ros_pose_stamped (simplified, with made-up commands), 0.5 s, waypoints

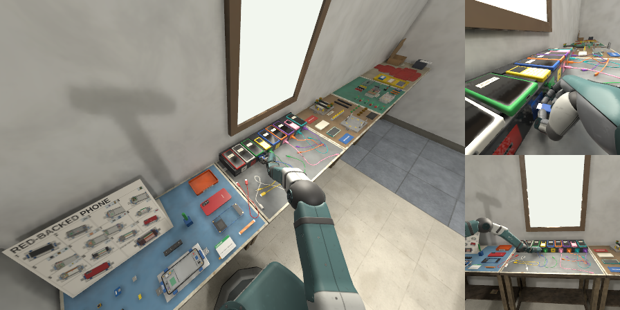R 544 624 18, -6 71 -70, 99 13 6, 2, tips 14 35 105, 18 59 108, 7 45 62. Base. Head 52 50. Camera -11 232 826, 39 51 -77, 79 -62 0
pose: {position: {x: 0.5437, y: 0.6244, z: 0.0183}, orientation: {x: -0.598, y: -0.700, z: -0.275, w: 0.275}}
gripper: {position: 0.0022}
thumb: {thumb_x: 0.0142, thumb_y: 0.0348, thumb_z: 0.1053}
index: {index_x: 0.0182, index_y: 0.0588, index_z: 0.1082}
middle: {middle_x: 0.0067, middle_y: 0.0451, middle_z: 0.0625}
base: {forward: 0.0000, left: 0.0000, turn_left: 0.000}
head: {pan: 0.908, tilt: 0.873}

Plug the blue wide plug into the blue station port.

pose: {position: {x: 0.5449, y: 0.6197, z: 0.0189}, orientation: {x: -0.601, y: -0.696, z: -0.280, w: 0.276}}
gripper: {position: 0.0000}
thumb: {thumb_x: 0.0199, thumb_y: 0.0544, thumb_z: 0.0930}
index: {index_x: 0.0237, index_y: 0.0354, index_z: 0.0917}
middle: {middle_x: 0.0067, middle_y: 0.0450, middle_z: 0.0624}
base: {forward: 0.0000, left: 0.0000, turn_left: 0.003}
